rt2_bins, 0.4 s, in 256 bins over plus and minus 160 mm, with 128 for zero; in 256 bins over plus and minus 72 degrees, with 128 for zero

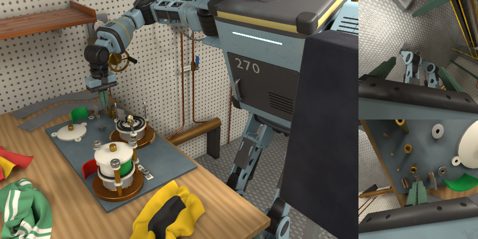R 368 -546 858, 0 0 -100, 99 -13 0, 2. L 153 221 708, 8 -29 -95, 37 -88 30, 110. Base. Camera 976 542 1487, -59 -63 -51, -72 69 -3

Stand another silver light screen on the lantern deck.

0 128 128 138 128 128 128 255 128 128 128 128 128 128 0 128 128 128
